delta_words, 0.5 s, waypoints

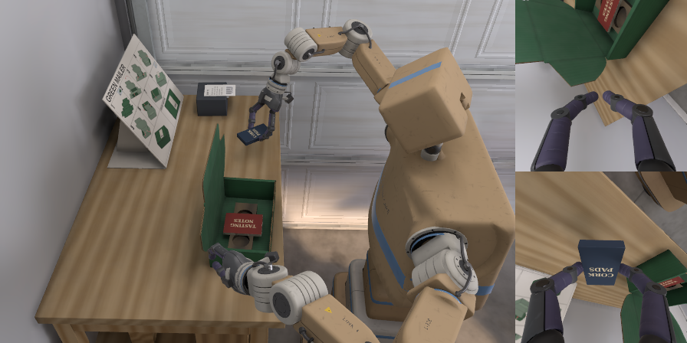R 4 890 1176, -36 91 -21, 52 1 -86, 50, tips 0 -34 146, 0 33 146. L -86 833 626, -49 56 66, 34 83 -45, 6, tips 0 10 146, 0 -12 147. Base. Camera 1825, 1 67 74, 100 -1 0

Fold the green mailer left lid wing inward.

R left 10 up 3 near 143 tipnear 1 ccw 25 close 15t500510498i500487498 L right 1 tipaway 0 close 6t500489497i500514496 B500500500
